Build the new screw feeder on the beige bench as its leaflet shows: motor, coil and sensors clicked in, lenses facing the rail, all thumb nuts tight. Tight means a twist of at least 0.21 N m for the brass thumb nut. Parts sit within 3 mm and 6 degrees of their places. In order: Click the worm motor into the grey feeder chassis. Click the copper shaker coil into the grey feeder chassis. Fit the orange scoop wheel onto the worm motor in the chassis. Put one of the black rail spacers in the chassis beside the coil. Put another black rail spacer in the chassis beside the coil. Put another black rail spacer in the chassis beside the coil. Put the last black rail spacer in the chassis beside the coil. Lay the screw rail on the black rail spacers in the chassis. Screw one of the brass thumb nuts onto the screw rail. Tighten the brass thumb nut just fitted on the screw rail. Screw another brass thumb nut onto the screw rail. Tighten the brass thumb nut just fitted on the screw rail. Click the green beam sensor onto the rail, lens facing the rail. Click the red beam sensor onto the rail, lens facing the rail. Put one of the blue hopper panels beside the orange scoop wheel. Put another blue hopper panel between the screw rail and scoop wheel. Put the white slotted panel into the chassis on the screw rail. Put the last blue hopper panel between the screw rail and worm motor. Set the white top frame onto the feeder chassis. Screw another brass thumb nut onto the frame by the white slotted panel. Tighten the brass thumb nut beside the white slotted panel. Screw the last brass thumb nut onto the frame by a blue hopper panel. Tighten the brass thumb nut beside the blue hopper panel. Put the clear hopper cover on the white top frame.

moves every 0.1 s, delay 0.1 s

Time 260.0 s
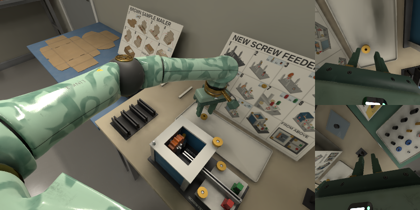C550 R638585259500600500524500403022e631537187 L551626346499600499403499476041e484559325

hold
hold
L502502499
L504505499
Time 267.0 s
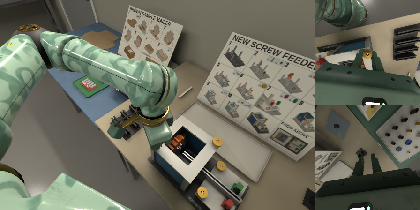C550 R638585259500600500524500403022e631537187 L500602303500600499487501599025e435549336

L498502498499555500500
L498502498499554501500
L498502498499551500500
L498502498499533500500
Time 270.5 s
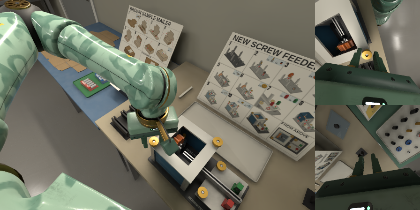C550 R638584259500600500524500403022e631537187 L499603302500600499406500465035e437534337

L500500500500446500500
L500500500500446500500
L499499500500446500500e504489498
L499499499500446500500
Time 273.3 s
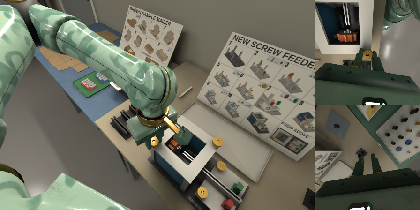C550 R638584259500600500524500403022e631537187 L499603303500600499410500457025e437533336

L499500498499556500500e497517500
L498500498499556500500
L498500498500556500500
L498500498499556500500
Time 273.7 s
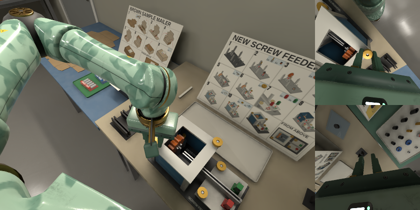C550 R638585259500600500524500403022e631537187 L499603303500600499411501545025e435541337

L498500498499556500500
L498500498500556500500
L498500498500556500500
L497500498499556500500e500517497
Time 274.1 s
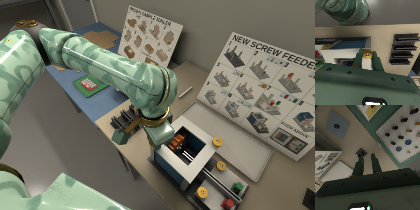C550 R638585259500600500524500403022e631537187 L500603303500600499470501596025e435546336

L497500498499556500500
L497500498499556500500
L497500498499556500500
L497500498499556500500
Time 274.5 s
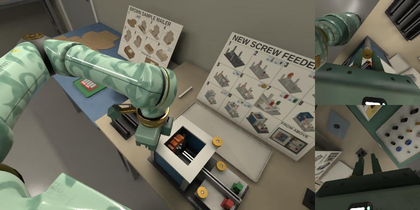C550 R638585259500600500524500403022e631537187 L500603303500600499549500587025e435553335

L497500498499542500500
L497500498499521500500
hold
hold
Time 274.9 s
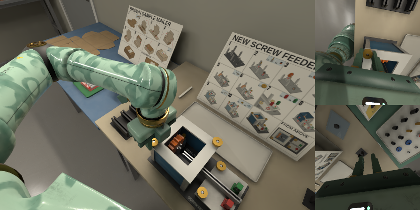C550 R638585259500600500524500403022e631537187 L500603303501600499578500562025e435556335

L499500499500500500500
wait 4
L499500500500500500500
hold
hold
hold
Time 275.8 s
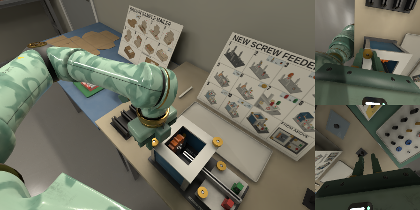C550 R638585259500600500524500403022e631537187 L500603303501600499579500562025e435556335

L500500500500500500510
hold
hold
hold
L499499499500492500500
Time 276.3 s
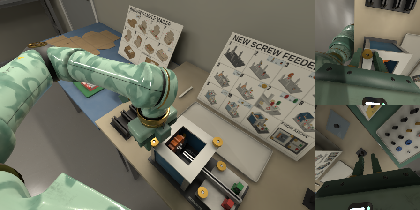C550 R638585259500600500524500403022e631537187 L500603303500600499579500562035e435556335

L498499499500472501500
L498499499500455501500
L499499499500447500500
L499499500500446500500
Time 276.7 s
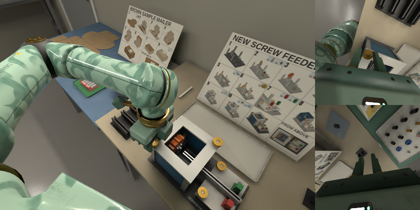C550 R638585259500600500524500403022e631537187 L499603302500600499544501590035e435551336

L500499500500445500500
L500499500501446500500
L500499500501446500500
L500500499500446500500e501489501
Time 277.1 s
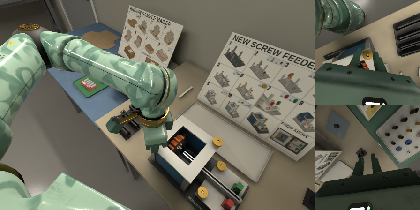C550 R638585259500600500524500403022e631537187 L499603302500600499468501595035e435544337

L500500499500446500500
L500499500500446500500
L500499500500446500500
L500500500500445500500
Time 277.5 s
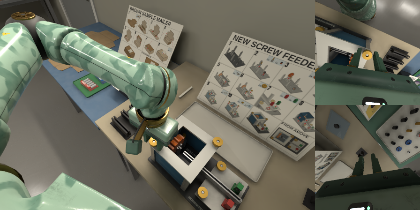C550 R638584259500600500524500403022e631537187 L499603302500600499410501544035e436539337

L500500500500446500500
L500499500500446501500
L500499500500446501500
L500499500501446500500
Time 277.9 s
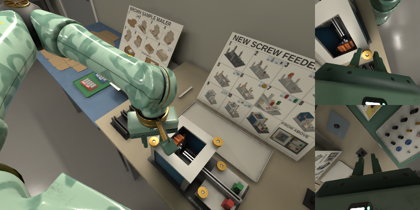C550 R638584259500600500524500403022e631537187 L499603302500600499405499468035e437533337

L499499500501446500500e502490499
L499499499500445500500
L500499499500446500500
L500500500500446500500
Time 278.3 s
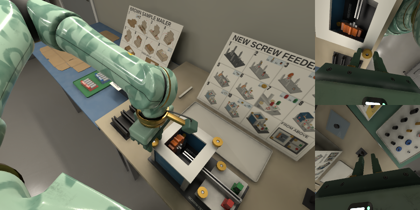C550 R638585259500600500524500403022e631537187 L499603302500600499456499410035e439528336

L500500500500446500500
L500499500500446500500
L500499500500446500500
L500499500500446500500
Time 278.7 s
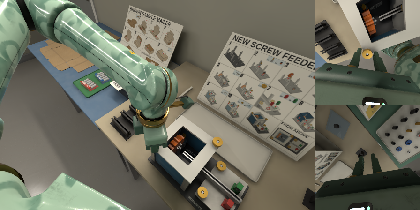C550 R638585259500600500524500403022e631537187 L499603302500600499532499405035e440522335

L500500500500446499500
L500499500500446499500
L499499499500445500500
L499499499500452500500
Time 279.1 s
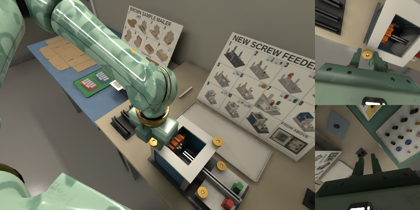C550 R638585259500600500524500403022e631537187 L499603303500600499590499456035e442516334

L500500500500472500500
Le498502501
hold
L499500499500500500481
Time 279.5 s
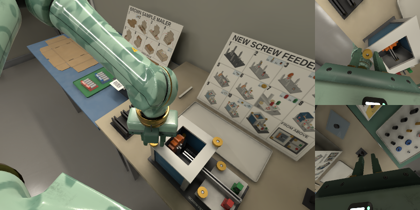C550 R638585259500600500524500403022e631537188 L499603303500600499599500490035e443514333

L500499499
hold
hold
L499499499500507500500
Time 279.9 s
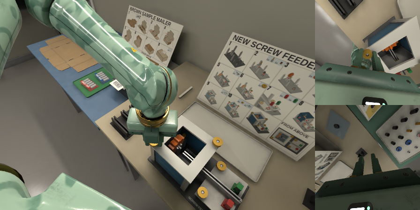C550 R638584259500600500524500403022e631537187 L499603302500600499599500490025e443515333

L499499499500526500500
L499499499500544500500
L499499499500553500500
L499499499500554500500
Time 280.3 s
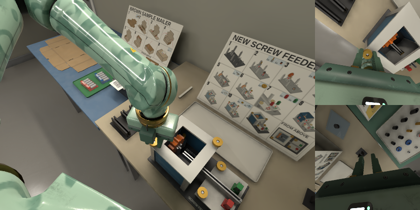C550 R638585259500600500524500403022e631537187 L499603302500600499590499457025e442517334

L499499499500554500500
L499499499500554500500
L499499499500554500500
L499499499500555500500
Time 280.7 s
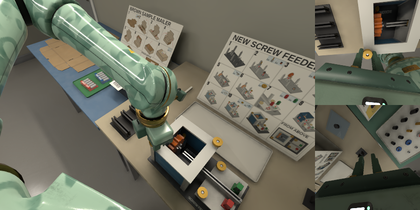C550 R638585259500600500524500403022e631537187 L499603302500600499525499403025e439524335

L499499499500555500500
L499499499500554500500e495517502
L499499499500554500500
L499499499500554500500
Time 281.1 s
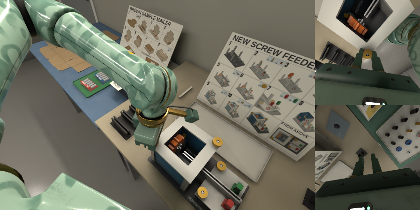C550 R638585259500600500524500403022e631537187 L499604302500600499449499414025e438531336

L499499499500554500500
L499499499500554500500
L499499499500554500500
L498499499500554500500
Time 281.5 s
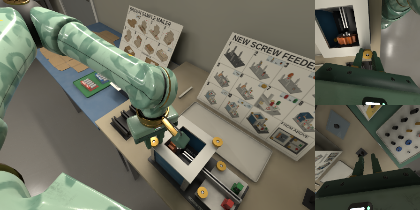C550 R638585259500600500524500403022e631537187 L499604302500600499403500475025e437536337

L498499499500554500500
L498499499500554500500
L498499499500554500500
L498499499500554500500
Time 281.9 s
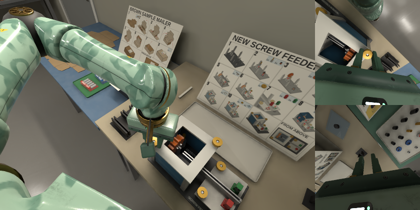C550 R638585259500600500524500403022e631537187 L499604303500600499414501550025e436541337

L498499498500555500500
L498499498499555500500e498517499
L498499498499554500500
L498499498499554500500
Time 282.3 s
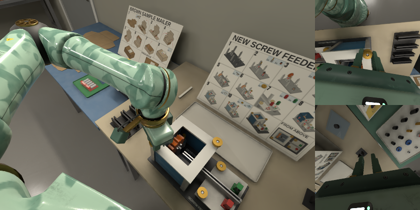C550 R638585259500600500524500403022e631537187 L499603302500600499466501594025e435545336

L498499498499554500500
L498499498499554500500
L498499498499554500500
L498499498499548500500
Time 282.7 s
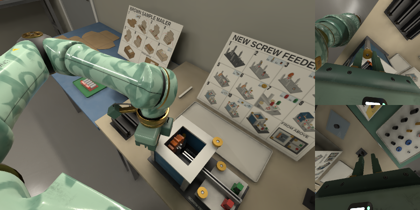C550 R638585259500600500524500403022e631537187 L499603303500600500550500587025e435553335

L498499498499529500500
hold
hold
L499499499500500500500
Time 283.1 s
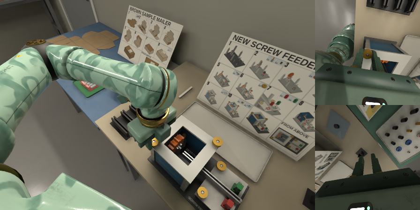C550 R638585259500600500524500403022e631537187 L499603303500600500577500564025e435555335

hold
hold
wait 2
L499500499500500500500
hold
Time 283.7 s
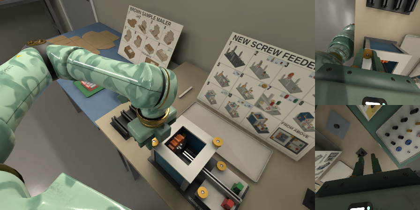C550 R638585259500600500524500403022e631537187 L500603303500600500577500563025e435555335

hold
hold
L499500500500499500510
hold
L500499500
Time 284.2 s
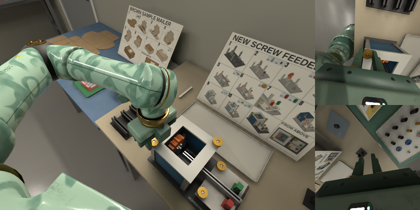C550 R638584259500600500524500403022e631537187 L500603303500600500578500563035e435555335

hold
L500499499500491500500
L499500498499471500500
L498500498500454500500
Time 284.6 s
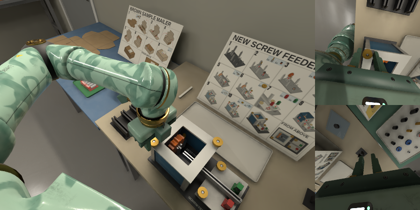C550 R638584259500600500524500403022e631537187 L500603303500600499571500570035e435553336

L499499499500446500500
L500499500500446500500
L500499500500446500500
L499499500500446500500
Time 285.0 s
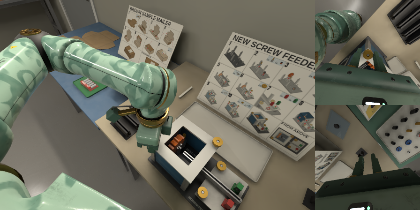C550 R638584259500600500524500403022e631537187 L499603302500600499503501600035e435547336

L500499500500446500500
L500500500500446500500
L500500500500446501500
L500499500500446501500
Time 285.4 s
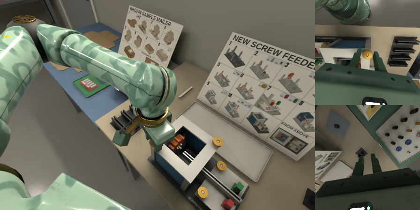C550 R638584259500600500524500403022e631537187 L499603302500600499431501573035e436541337

L500499500501445500500e503489500
L500499500501446500500
L499499499500446500500
L499500499500446500500
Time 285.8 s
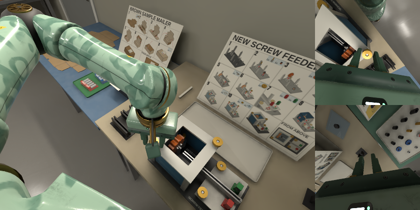C550 R638585259500600500524500403022e631537187 L499603303500600499400500503035e437536337

L500500500500446500500
L500499500500446500500
L500499500500445500500
L500499499500445500500
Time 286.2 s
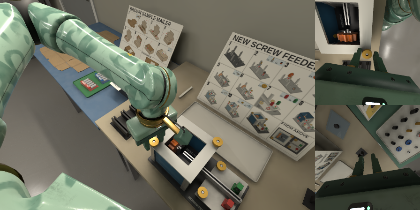C550 R638585259500600500524500403022e631537187 L499603302500600499427500431035e438530336

L500499500500446500500
L500499500500446500500
L500500500500446500500
L500500500500446500500
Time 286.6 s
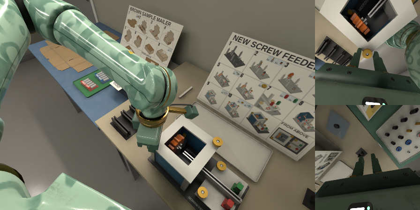C550 R638585259500600500524500403022e631537187 L499603302500600499498499400035e440523336

L500499500500446500500
L500499500500446500500e503490498
L500499500500446500500
L499500499500446500500
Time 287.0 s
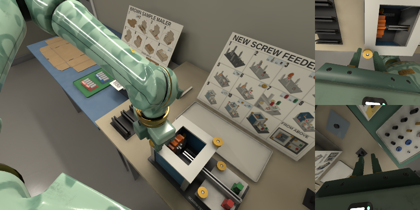C550 R638584259500600500524500403022e631537187 L499603303500600499561500421035e441519335

L500499500500446499500
L500499499500454499500
L500500500500474500500
L499500500
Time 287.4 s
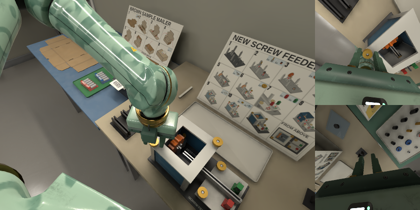C550 R638584259500600500524500403022e631537187 L499603302500600499599500484035e443514333

L499500500500499500500
L499499499500500500481
hold
hold
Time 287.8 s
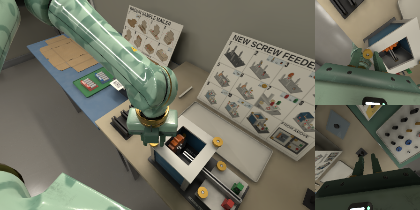C550 R638584259500600500524500403022e631537187 L499603302500600499600500491033e443513333

hold
L499500499500509500500
L499500499500529500500
L499500499500548500500
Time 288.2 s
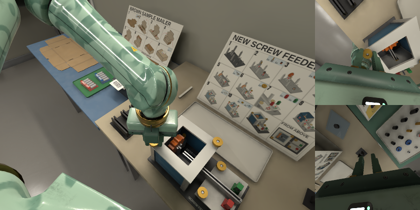C550 R638584259500600500524500403022e631537187 L499603302500600499598500482025e443515333

L499500499500556500500
L499500499500557500500
L499500499500556501500
L499500499500556501500e495517504
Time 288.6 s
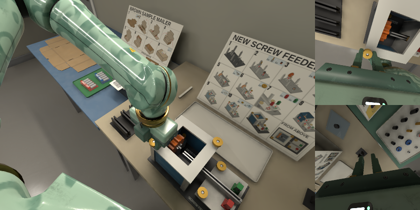C550 R638584259500600500524500403022e631537187 L499603302500600499557499418025e440520335

L499500499500557501500
L499500499500557500500
L499500499500556500500
L499500499500556500500
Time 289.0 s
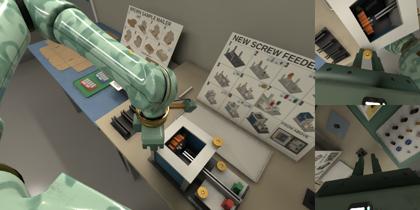C550 R638585259500600500524500403022e631537187 L499603302500600499479499402025e438527336

L499500499500556500500
L499500499500557500500
L498500499500557500500
L498500499500557500500
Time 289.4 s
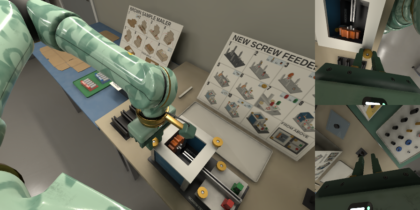C550 R638585259500600500524500403022e631537187 L499603302500600499414500448025e437532337

L498500499500557500500
L498500499500556500500
L498500499500556500500e498517500
L498500499500554500500
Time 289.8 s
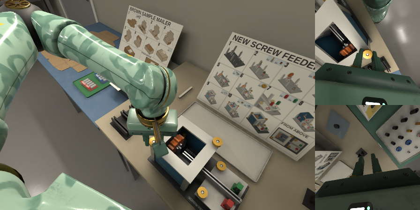C550 R638585259500600500524500403022e631537187 L499603303500600499404501526025e436538337

L498500499500546500500
L498500499500539500500
L498500499500537500500
L498500499500531500500
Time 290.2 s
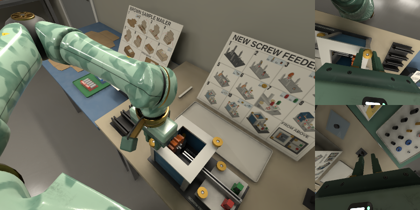C550 R638584259500600500524500403022e631537187 L499603302500600499434501575025e435542337

L498500499500518500500
hold
hold
L499500500500500500500
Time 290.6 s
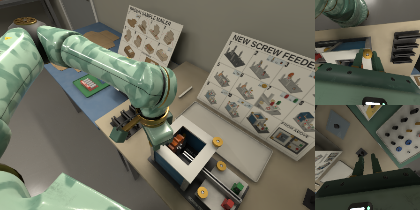C550 R638584259500600500524500403022e631537187 L499603303500600499458501591025e435544337

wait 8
L500500500500500500510
hold
hold
hold
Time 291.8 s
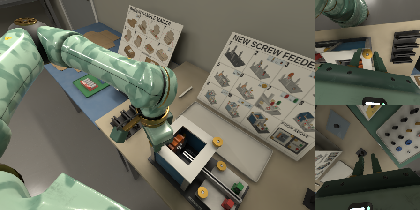C550 R638584259500600500524500403022e631537187 L500603303501600499458501591035e435544337

R502502503500503500500 L499494499
R505506511500508500500 L498484499
R509511519500518500505 L493473502
R513517527500529500500 L485462509
